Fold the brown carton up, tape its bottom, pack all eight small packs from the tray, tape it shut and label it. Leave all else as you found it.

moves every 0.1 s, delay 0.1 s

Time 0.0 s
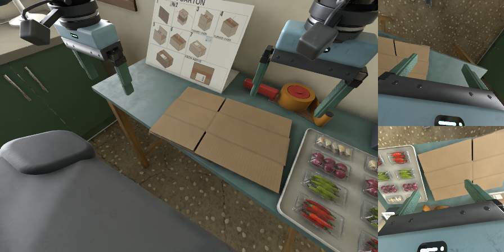C551 R547556308500600499414500550110e595513248 L454559329501600501413500550110e382505299 E530551

hold
R500498500 L500498500
R500493500e500501502 L500493500e500494499
R500486500e500499503 L500486500e500487499
R500480500e499493502 L500481500501500500500e500481498
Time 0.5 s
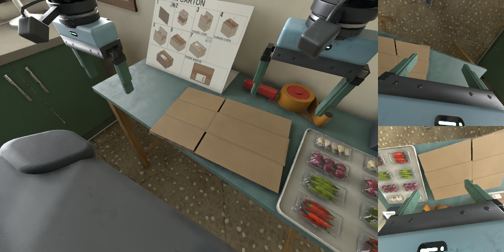C551 R547556308500600499414500550110e595514249 L454558329501600501413500550110e382505299 E530551

R500476499501500500500e498488501 L500476499e500477497
R500473499e497484500 L499473499e500475496
R500475500e496482499 L500476500e500475496
R500480500500500499500e496483499 L500481500e500478497
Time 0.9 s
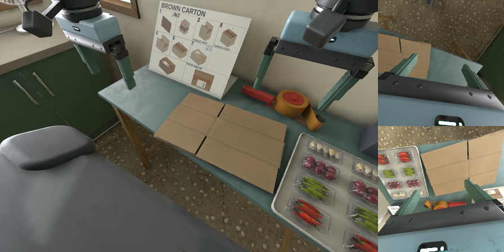C551 R549554310500600500414500550110e595519252 L455557332501600502413500550110e384505300 E530551

R500481500e496484499 L500481500e500479497
R499482500e497484498 L500482500500500499500e500479497
R499481499e497483497 L500481500e500477497
R500479500e496481496 L500479500e500475496
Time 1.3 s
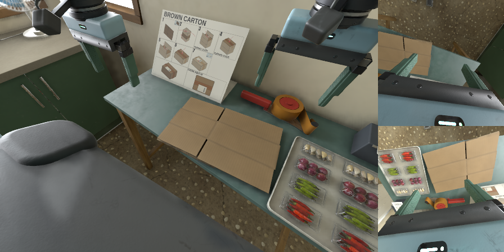C551 R550554313501600500414500550110e595521254 L457557335502600502413501550110e386505302 E530551

R500478500501500500500e496480496 L500478499501500500500e501474496
R500480499e495480495 L500479499e501474496
R500479500e494478495 L500479500e502472495
R500481500e493480495 L500481500e502473495
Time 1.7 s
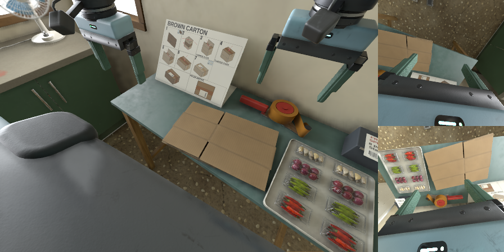C551 R553555318501600501414500550110e596523257 L460558339502600503413500550110e389504305 E530551

R500481500e492481495 L499482500e502474495
R500482500e491481494 L500482500e503473495
R500486500499500500500e489482493 L500485500499500500500e505472495
R501492501e488485493 L500490501e506474496
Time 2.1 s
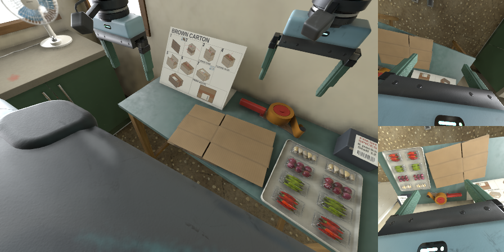C551 R557558325501600501414500550110e597524261 L464561346502600502413500550110e394503310 E530551

R501499502499500501500e491493495 L501497501499500501500e506484499
R501504501e497501499 L501502501499500501500
R501505501499500500500
hold
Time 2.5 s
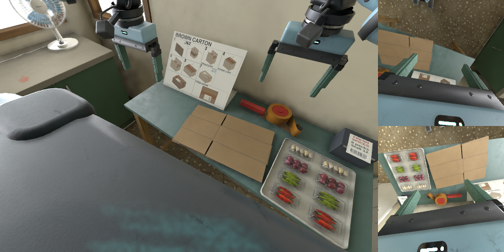C551 R561564330500600499414500550110e596527265 L467566352500600500413500550110e400501315 E530551

hold
hold
L500499500 B500501500
B498504500
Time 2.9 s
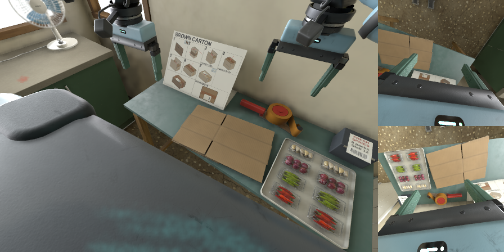C551 R560563330500600499413500550110e596527265 L467565352501600501413500550110e399501314 E530551

B496510501
B494516501
B493521501
B491526501
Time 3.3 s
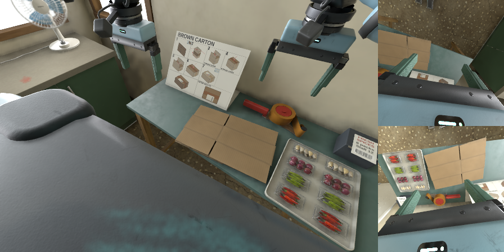C551 R560563330500600499413500550110e595527265 L467565352500600501413500550110e399501314 E530551

B489530501
B488532502
B488534502
B487535502
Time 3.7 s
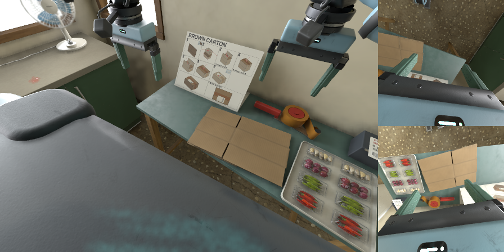C551 R560563330500600499413500550110e596527265 L467565352501600501413500550110e399501314 E530551

B487535501
B488534502
B489532502
B490528501
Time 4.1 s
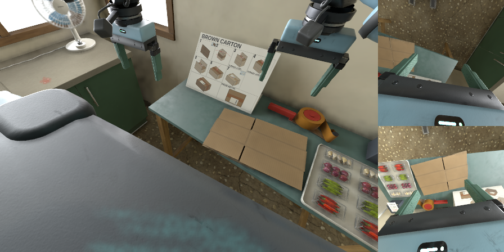C551 R560563330500600499414500550110e598527264 L467565352501600501413500550110e401501314 E530551

B491524501
B493520501
B495514501
B497508500
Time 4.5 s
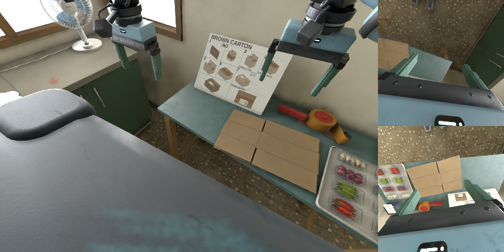C551 R561563330500600499414501550110e596527265 L467565352501600501413500550110e400501314 E530551

hold
hold
hold
hold
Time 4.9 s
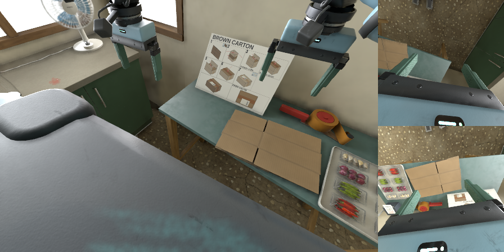C551 R560563330500600499414500550110e596526265 L467565352501600501413500550110e399501314 E530551

hold
E497499
E479494
E449485
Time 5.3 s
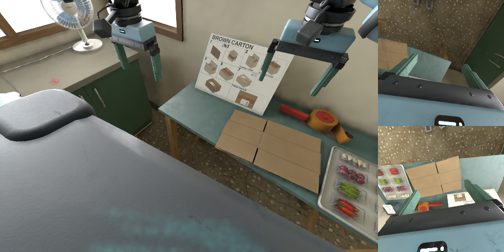C551 R560563331500600499413500549110e596527266 L466565351501600501413500549110e399501313 E530551

E416476
R500500500 E392470
E386468
E399471
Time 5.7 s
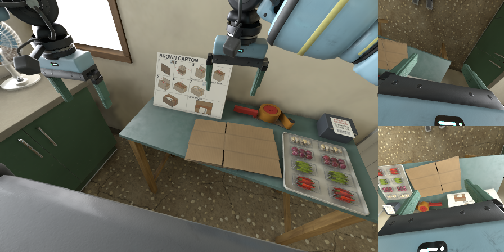C545 R521565344500600499401500516110e578528296 L426567331500600501401500516110e376503272 E509545

E430480
hold
hold
hold
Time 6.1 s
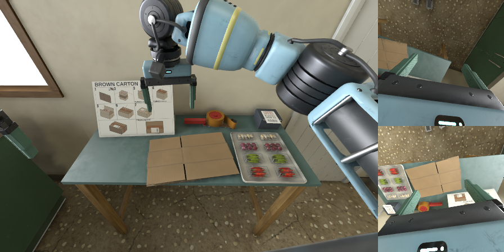C541 R486566344500600500401500486110e555530315 L400569304500600501401500486110e369505232 E492540

hold
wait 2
R500500500500500500460 L500500500500500500460
R500500500500500500460 L500500500500500500460
R500500500500500500460 L500500500500500500460
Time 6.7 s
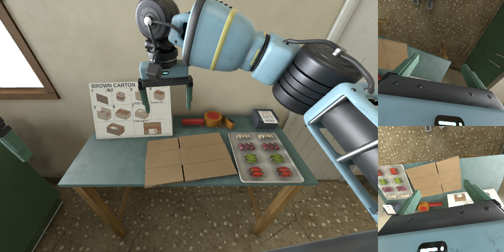C540 R485567344500600500401500485099e554530315 L399569303500600501401500485097e369505231 E491540

R500500500500500500460 L500500500500500500460
R500500500500500500460 L500500500500500500460
R500500500500500500467 L500500500500500500460
L500500500500500500460
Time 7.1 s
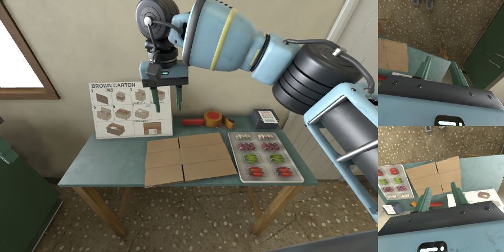C540 R485567344500600500401500485049e554530315 L399569303500600501401500485047e369505231 E491540

L500500500500500500467
hold
hold
hold
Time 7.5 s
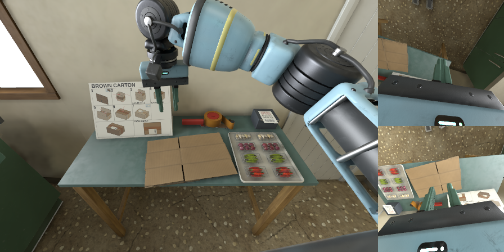C540 R485567344500600500401500485030e554530315 L399569303500600501401500485000e369505231 E491540

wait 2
R499501500
R496503499499500502500
R493505497498500504500
R490507496498501505500
R486509494497501507500
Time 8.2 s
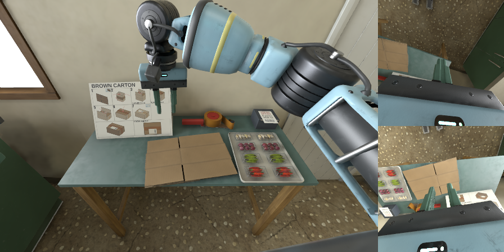C540 R483568344497600498401496485030e554532316 L399569303500600501401500485000e369505231 E491540

R482512492496501509500
R480513491495502510500e502511502
R477513489494503512500e503511502
R474513487493503514500e503515502
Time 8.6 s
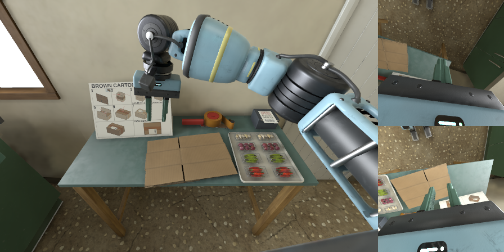C540 R475573340483598492402482489030e554536317 L399569303500600501401500485000e369505231 E491540

R472513485492504515500e503519503
R470511483490505516500e503521503
R469509481488506518500e504524502
R468505479487507519500e504524501
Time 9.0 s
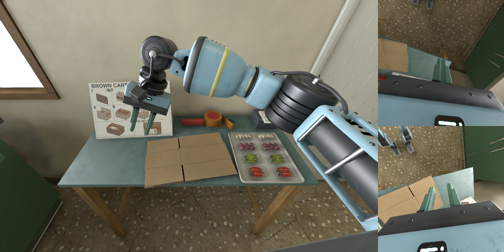C540 R464578334463591482407462498030e555544317 L399569303500600501401500485000e369505231 E491540

R468503479485508519500e504526500
R468500480482509520500e504529500
R469494481481511520500e505529498
R472491482479512520500e506531497
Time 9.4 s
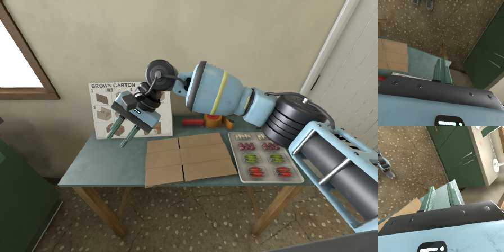C540 R448579324433567468426438524030e557555318 L399569303500600501401500485000e369505231 E491540

R475487485477513521500e506532495
R479485490475514521500e506533494
R483481494473514520500e506533492
R487482499471515519500e506534491
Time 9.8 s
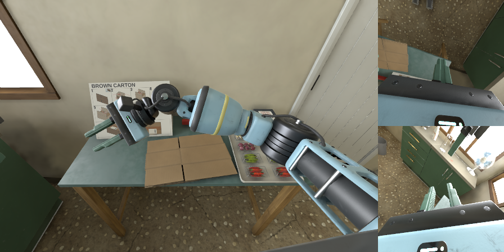C540 R438573318411531467454434560030e559568316 L399569303500600501401500485000e369505231 E491540

R492482505470516519500e506534489
R497483511469516519500e507534487
R503486517468517518500e507534485
R509491522466517517500
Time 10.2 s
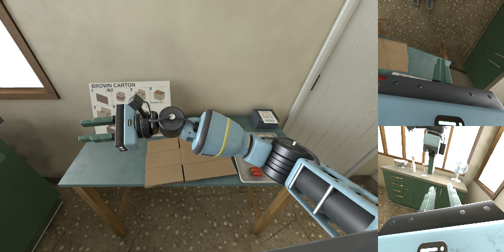C540 R435565321402493484488463592030e562583311 L399569303500600501401500485000e369505231 E491540

R514496525466517516500
R518503528465517516500
R522510529465517515500
R526517530466517514500
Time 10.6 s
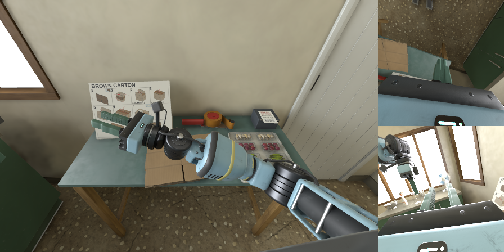C540 R442564333407470521516516597030e565596304 L399569303500600501401500485000e369505231 E491540

R530523529466518513500
R532531526466518513500e507526476
R534537522468518512500e507524475
R536541518469518511500e507522475
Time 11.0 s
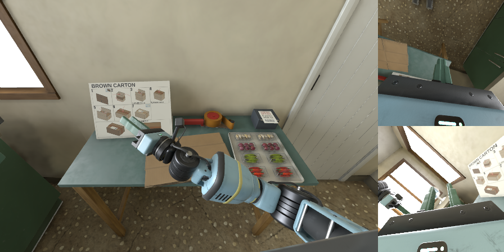C540 R455576344423475559531565569030e569608294 L399569303500600501401500485000e369505231 E491540

R536544513469517510500e507520475
R536547507470517508500e506519475
R536548502472517507500e506517476
R536548497474517506500e506515476
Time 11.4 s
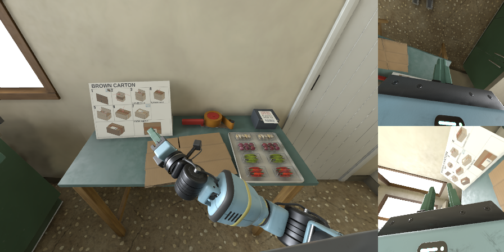C540 R469593349441495581533590529030e572617283 L399569303500600501401500485000e369505231 E491540

R534547492475516505500e506513477
R532544489477515505500e505511479
R530541486479514504500e505510480
R528538483481514502500e504508481
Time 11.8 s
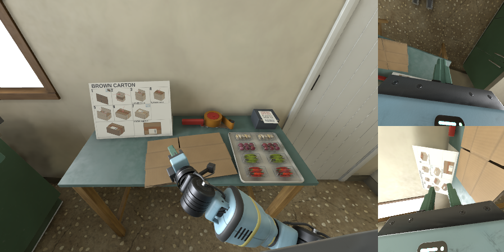C540 R486616345463527589525595481030e575623273 L399569303500600501401500485000e369505231 E491540

R526534482482513501500e504507483
R524531481484511501500e504506484
R521527481486510501500e504506485
R519522483488509501500e503504487
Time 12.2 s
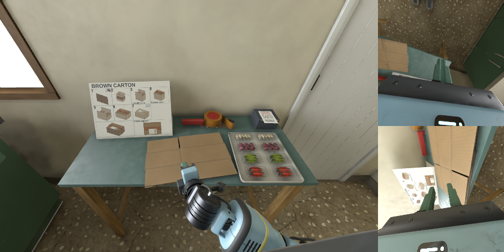C540 R497630337478549584517587454030e578626265 L399569303500600501401500485000e369505231 E491540

R516519484489508500500e502503489
R513515487491506500500e502502492
R510512489493505500500e501502493
R507508492495504499500e501502495
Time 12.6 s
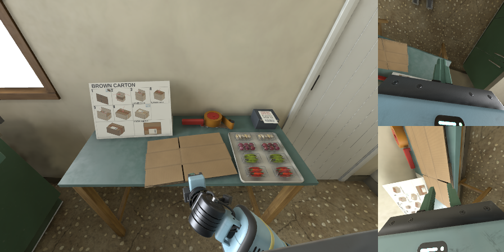C540 R504638330486562578511579439030e579628260 L399569303500600501401500485000e369505231 E491540

R504504495
R501502498499501500500
hold
R500500500
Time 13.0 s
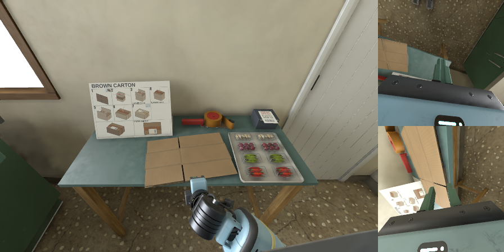C540 R505640328489564576509577436030e579628259 L399569303500600501401500485000e369505231 E491540

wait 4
L500500500500500499500
L501501500500499498500
L503501499501497496500
L504501499501495494500
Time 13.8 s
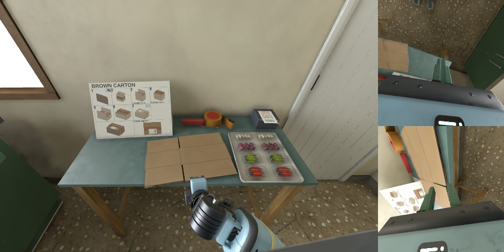C540 R505640328489564576509577436030e579628259 L399569303502600501401502484000e369505231 E491540

L504502499501495492500e497504495
L506502499501494490500e496504492
L508501500501492488500e494507491
L509500500501490486500e493510490
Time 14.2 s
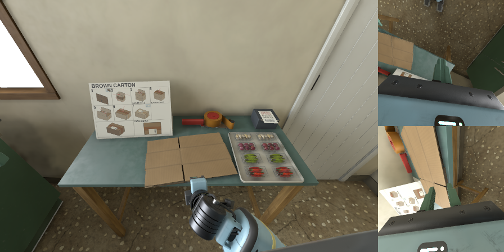C540 R505640328489564576509577436030e579628258 L401570302513599503404514477000e367508228 E491540

L510500501502489484500e492512488
L511498502502488482500e491515488
L511495503502487480500e491516487
L511495505501485478500e491518487
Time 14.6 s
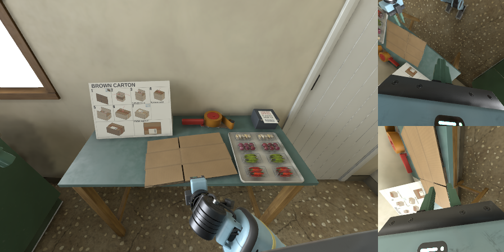C540 R505640328489564576509577437030e579628259 L405569303535593510415536462000e364512223 E491540

L512491508501484476500e491520487
L511488510501483474500e491522487
L509486512500483472500e491524487
L506484514499482470500e491528488
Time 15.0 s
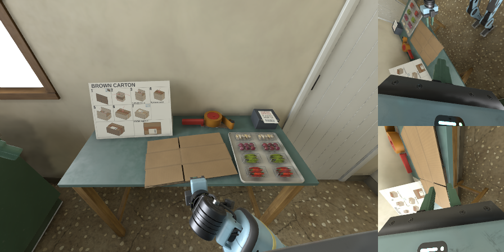C540 R505640328489564576509577436030e579628258 L410566306562575523445563445000e360521217 E491540

L503483516498481468500e492530490
L500480518497480467500e493533490
L495481520495480465500e495534492
L491482522493481463500e495537495
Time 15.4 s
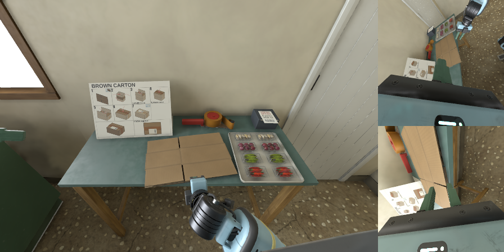C540 R505640328489564576509577436030e579628259 L411558313581541543497576435000e356534213 E491540

L487484524492482462500e497539498
L483488526490483461500e498539500
L480496527487484460500e501541502
L480502529485485459500e502541505
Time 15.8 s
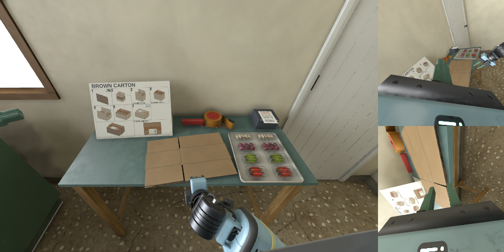C540 R505640328489564576509577436030e579628258 L405551323577500563554551433000e355550211 E491540

L483506530483488458500e505541510
L487520532480491457500e507542514
L494525532478493457500e509540516
L503535533475496458500e512540520
